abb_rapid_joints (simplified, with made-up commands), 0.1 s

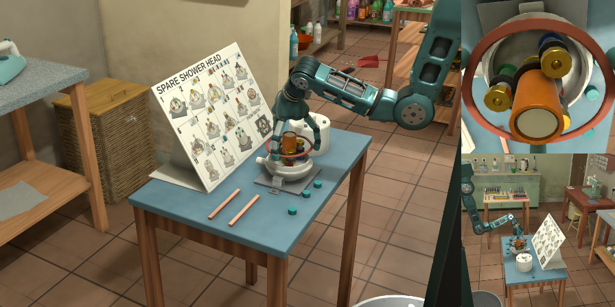R joints 29 4 107 -28 -82 -137, 373 -218 104, 0 0 -100, -25 97 0, 129, tips 0 -74 153, 64 37 153, -62 36 153. Torso joints 800. Base. Camera 725 985 766, -13 -87 -48, -99 17 -2
MoveAbsJ [28.6,3.6,106.9,-28.2,-81.9,-136.5], v10, fine, tool0;
g_MoveTo 129.5;
Set_thumb [0.0,-74.3,152.6];
Set_index [63.6,36.7,152.8];
Set_middle [-61.8,35.7,153.0];
Set_torso [800.5];
Set_base [0.0,0.0,0.0];

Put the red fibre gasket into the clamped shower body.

MoveAbsJ [28.6,2.9,103.4,-28.7,-78.1,-134.4], v150, fine, tool0;
g_MoveTo 127.2;
Set_thumb [0.0,-73.1,152.7];
Set_index [62.7,36.4,152.9];
Set_middle [-60.3,34.9,153.3];
Set_base [0.3,0.0,0.0];
